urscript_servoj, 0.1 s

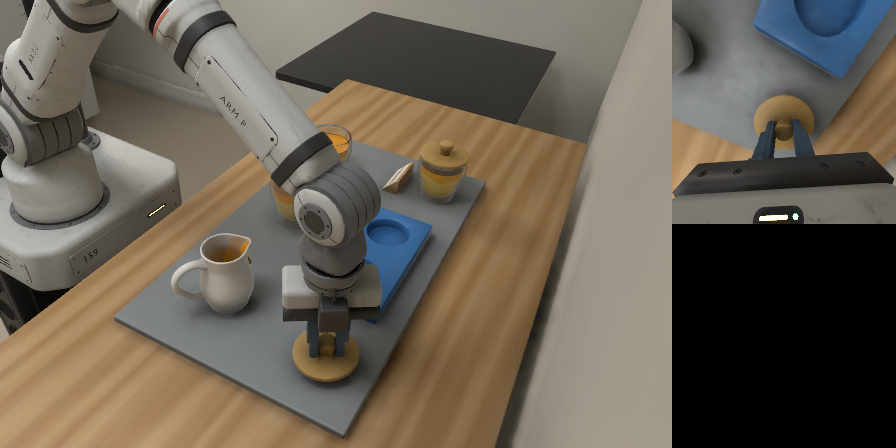R joints 6 37 88 0 55 49, 653 -61 845, 0 0 -100, 82 58 0, 22. Torso joints 379. Camera 856 -452 1394, -36 69 -62, 86 50 6
servoj([0.1022, 0.6387, 1.5340, -0.0009, 0.9678, 0.8565])
rq_move(203)
set_torso([0.379])

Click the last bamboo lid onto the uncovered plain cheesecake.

servoj([0.0372, 0.5462, 1.6033, -0.0014, 0.9910, 0.9203])
rq_move(252)
